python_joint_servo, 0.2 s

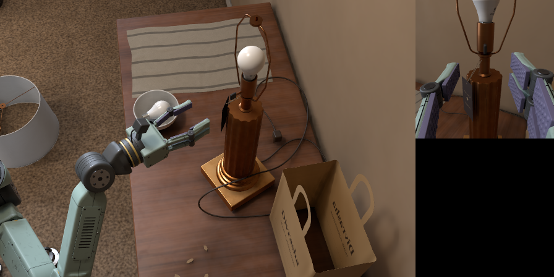R joints 66 87 -40 117 -110 55 29, 764 -23 458, 91 42 0, 42 -91 2, 60. Torso joints 530. Camera 695 -623 1338, 9 52 -85, 99 -16 0
arm.servo_j([1.158, 1.510, -0.697, 2.049, -1.914, 0.955, 0.503])
arm.gripper.move(0.060)
torso.move(0.530)

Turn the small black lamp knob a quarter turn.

finish()
